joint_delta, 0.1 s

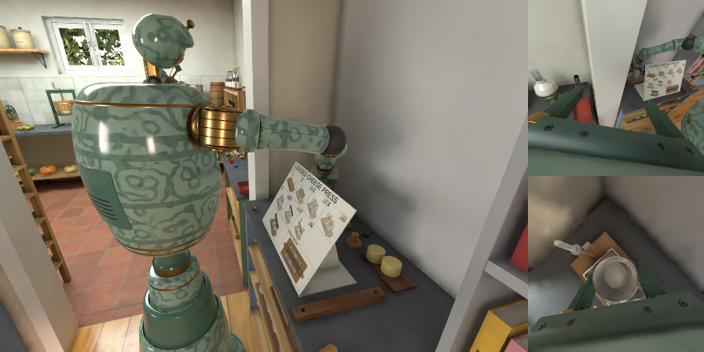R joints 83 43 -106 69 96 -48 -155, 617 -314 106, 39 12 -91, 32 -95 1, 67. L joints 55 70 -18 103 -84 87 -65, 464 301 501, 40 -80 -45, -91 -40 -10, 110. Torso joints 397. Base. Camera -392 -657 593, 77 51 -38, 55 -83 -1

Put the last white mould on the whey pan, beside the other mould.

R501498495523471507537497 B500500500
